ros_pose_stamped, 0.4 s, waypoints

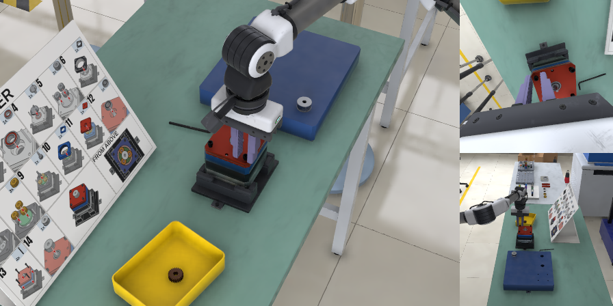R 669 279 121, 0 1 -100, 99 12 0, 18. Camera 204 979 1024, 39 -55 -73, -81 -59 1
pose: {position: {x: 0.6689, y: 0.2789, z: 0.1206}, orientation: {x: -0.663, y: -0.749, z: -0.003, w: 0.002}}
gripper: {position: 0.0176}

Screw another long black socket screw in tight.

pose: {position: {x: 0.6686, y: 0.2787, z: 0.1207}, orientation: {x: -0.630, y: -0.777, z: -0.003, w: 0.002}}
gripper: {position: 0.0229}
